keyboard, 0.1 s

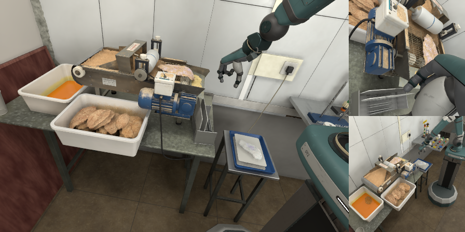R 247 309 655, 19 98 2, -68 12 73, 29, tips 15 17 125, 15 78 126, 6 44 75. Base. Camera 1465, 7 60 79, 99 -12 0

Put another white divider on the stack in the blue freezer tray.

> a1 f15 i5 q5 l1 x13 thumb 0 2 0 index 0 -4 0
